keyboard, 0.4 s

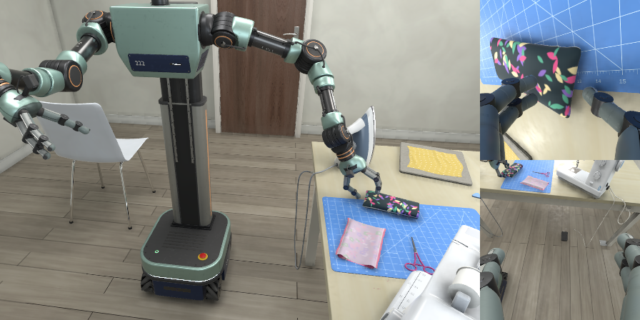R -391 313 671, 79 59 -14, -8 -13 -99, 126, tips 0 -75 146, 12 74 147, -12 74 147. L 449 657 962, 53 82 -23, -75 58 33, 52, tips 0 35 145, 12 -34 146, -12 -34 146. Camera 1448, 0 48 88, 100 0 0

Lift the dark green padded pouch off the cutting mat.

L> f2 s1
